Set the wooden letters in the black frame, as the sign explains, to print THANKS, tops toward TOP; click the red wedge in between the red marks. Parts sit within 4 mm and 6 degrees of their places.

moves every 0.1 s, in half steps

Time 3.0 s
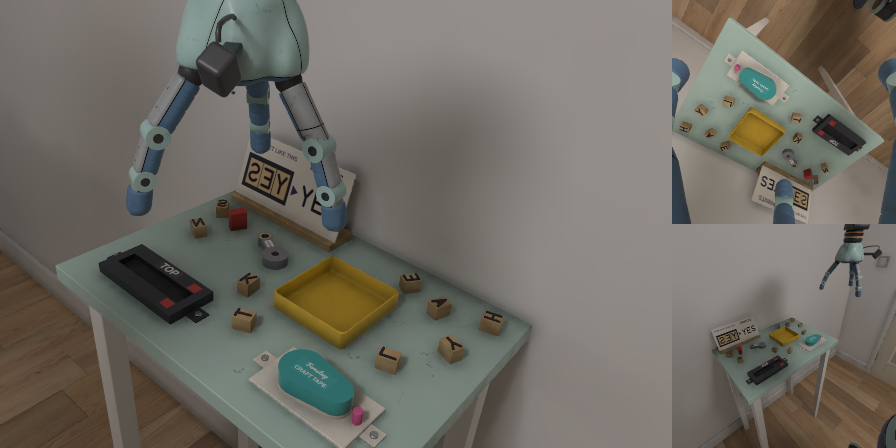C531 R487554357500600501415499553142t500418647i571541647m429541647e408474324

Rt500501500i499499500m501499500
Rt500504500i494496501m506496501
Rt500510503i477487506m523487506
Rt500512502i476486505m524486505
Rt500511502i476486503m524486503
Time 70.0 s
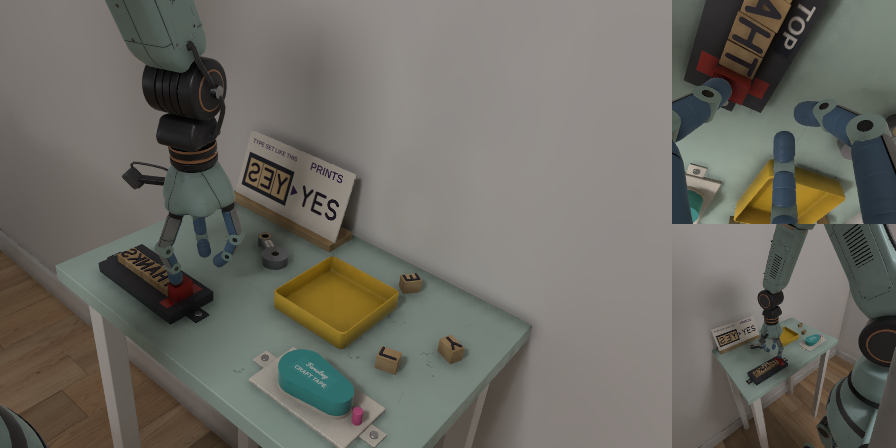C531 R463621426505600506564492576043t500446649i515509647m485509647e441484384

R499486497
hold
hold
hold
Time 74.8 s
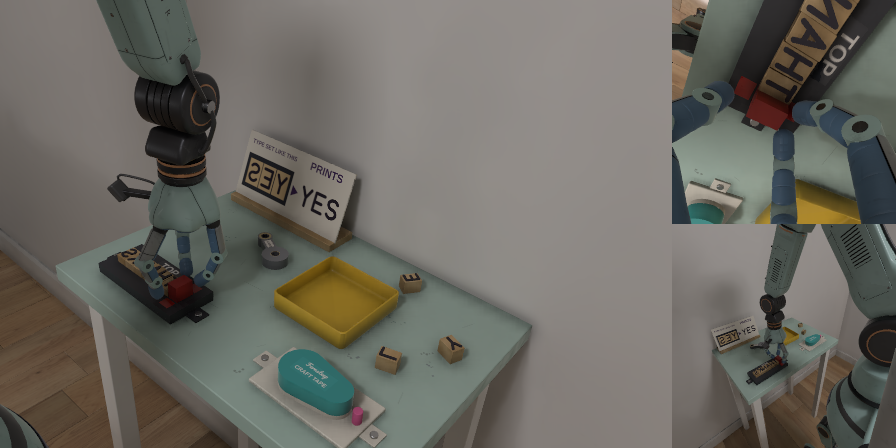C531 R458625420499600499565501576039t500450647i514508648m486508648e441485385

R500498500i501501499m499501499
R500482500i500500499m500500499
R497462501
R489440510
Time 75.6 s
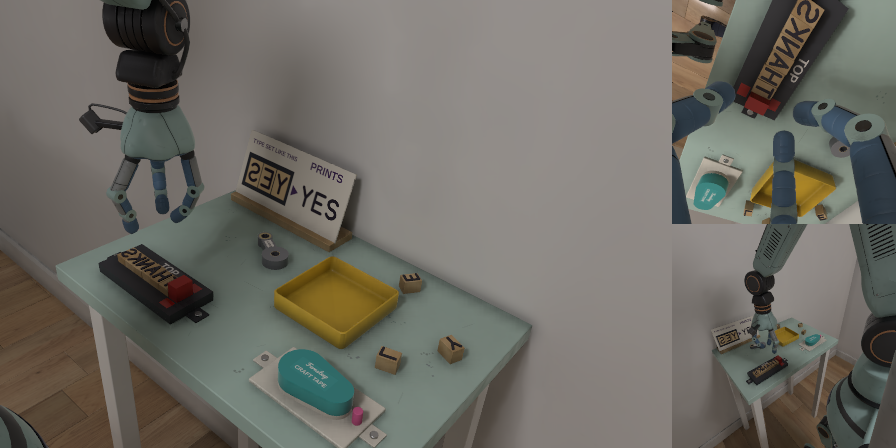C531 R448603429500600499565501576039t500451647i515508647m485508647e431477374

R440456553
R452472541
R467486529
R484496515
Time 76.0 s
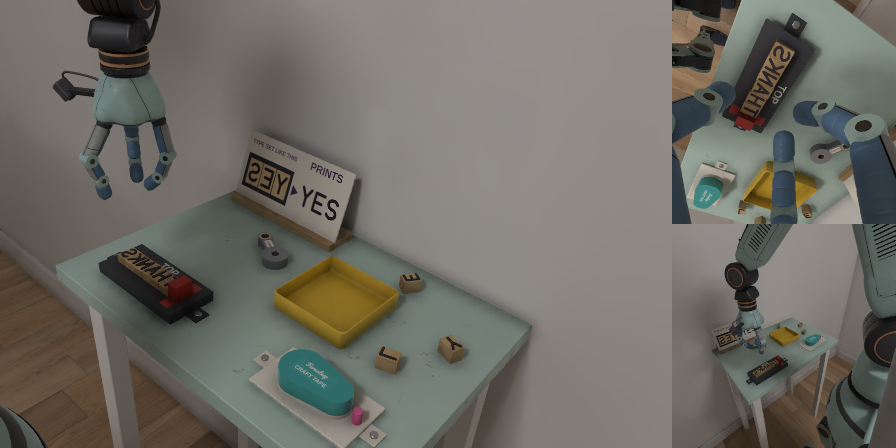C531 R438598437500600499565501576039t500451647i515508647m485508647e428476374

R496500505
R500500500
hold
hold
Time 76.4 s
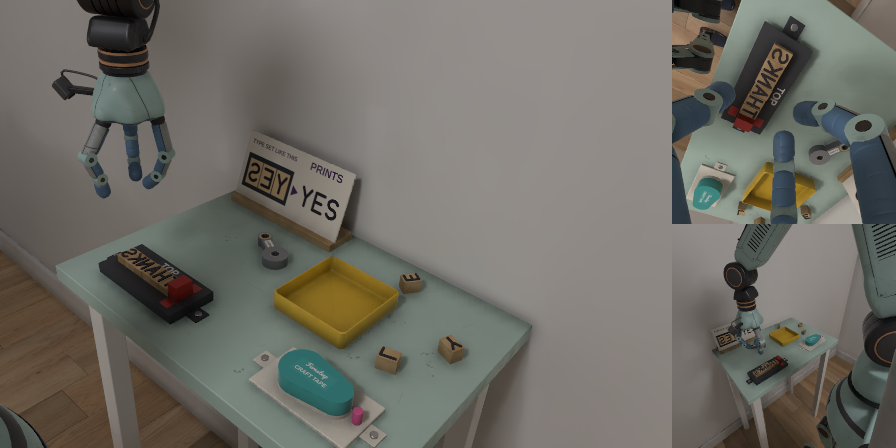C531 R438597437499600499565501576039t500451647i515508647m485508647e428477374

hold
hold
hold
hold
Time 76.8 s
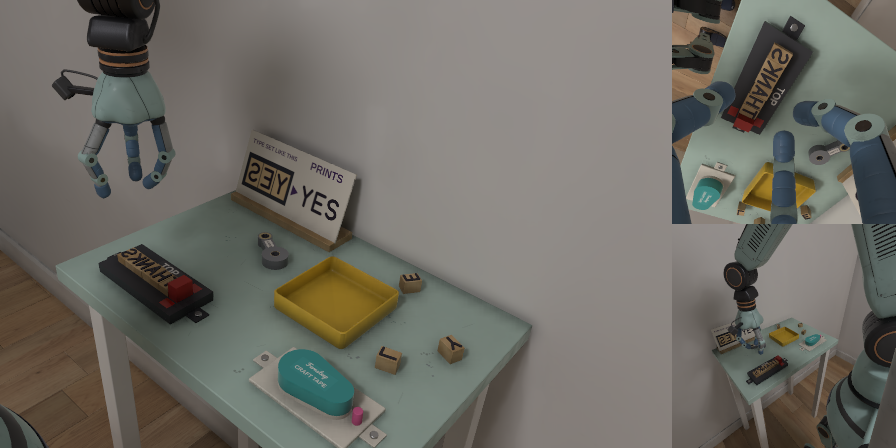C531 R438598437499600499565501576039t500451647i515508647m485508647e428477374

done
